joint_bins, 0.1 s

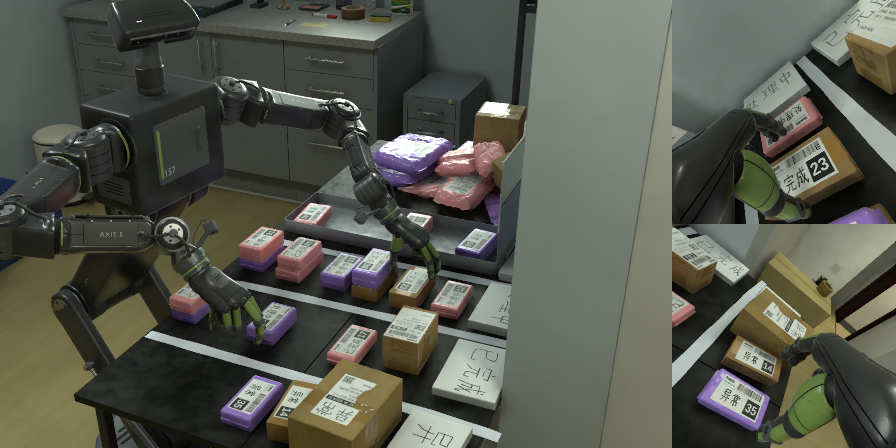R joints 87 72 -99 123 49 -53 57, 469 -270 185, 7 2 -100, 99 14 7, 85, tips 15 -3 125, 24 97 126, 6 97 126, -10 40 66, -21 39 60. L joints 62 55 -84 99 30 -55 71, 546 284 72, 8 1 -100, -99 -14 -8, 84, tips 15 3 124, 24 -96 126, 7 -97 125, -10 -40 66, -21 -39 60. Torso joints 414. Base. Camera 1377 -1248 1073, -51 74 -45, 83 56 -2

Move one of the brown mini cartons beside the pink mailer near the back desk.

128 128 128 128 128 128 128 225 128 128 128 128 128 128 128 128 128 128 128 128 128 128 128 123 126 128 123 123 132 130 225 128 128 128 128 128 128 128 128 128 128 128 128 128 128 128 128 128 128 128
